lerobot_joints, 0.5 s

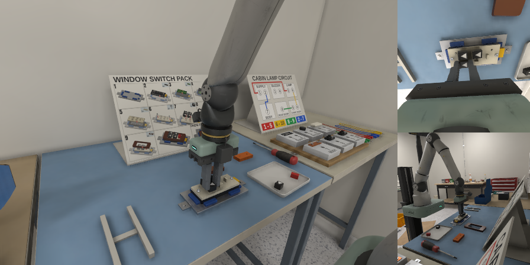R joints -7 24 -3 131 3 25 2, 413 29 53, 0 0 -100, -1 -100 0, 21. Torso joints 556. Camera 91 307 346, 76 -54 -36, -56 -82 6
{"j1.pos": -7.3, "j2.pos": 24.2, "j3.pos": -3.1, "j4.pos": 131.2, "j5.pos": 2.9, "j6.pos": 24.8, "j7.pos": 2.3, "grip.pos": 19, "t1.pos": 556.4}

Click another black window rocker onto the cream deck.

{"j1.pos": -7.1, "j2.pos": 24.6, "j3.pos": -3.0, "j4.pos": 131.1, "j5.pos": 3.0, "j6.pos": 24.6, "j7.pos": 2.0, "grip.pos": 28, "t1.pos": 556.6}
